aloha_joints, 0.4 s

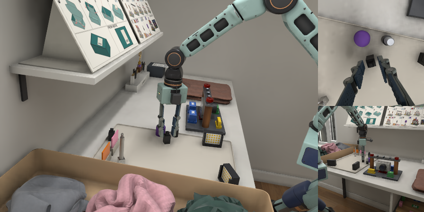R joints -24 43 -1 90 1 47 59, 536 212 58, 0 0 -100, -60 -80 0, 37. Torso joints 337. Base. Camera 81 995 530, 50 -78 -38, -82 -57 9
[-0.412, 0.750, -0.021, 1.573, 0.018, 0.820, 1.034, 0.27, 0.337, 0.000, 0.000, 0.000]

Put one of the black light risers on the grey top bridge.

[-0.413, 0.781, -0.021, 1.577, 0.019, 0.783, 1.033, 0.27, 0.337, 0.000, 0.000, 0.000]
